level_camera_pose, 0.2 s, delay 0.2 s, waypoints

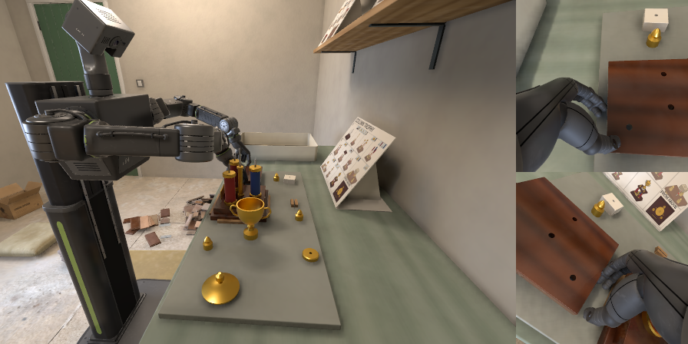R -93 396 874, -15 99 7, 99 16 -3, 36, tips 13 15 105, 18 63 106, 5 63 105, -8 34 56, -18 33 50. L -80 391 1058, -17 84 -52, -86 -39 -34, 37, tips 13 -15 105, 18 -65 106, 5 -64 105, -8 -33 55, -18 -33 50. Base. Camera 440, 0 37 93, 100 0 0
R477599468485599507599516497036t500500500i500500500m500500500r500500500l500500500 L480598514483584448414461466037t500500500i500500500m500500500r500500500l500500500 B500500500

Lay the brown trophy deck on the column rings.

R477589468485599507599515497036i504501500r500500499 L480588514482584448414461467036t500501500i503503500m500500499 B501499500
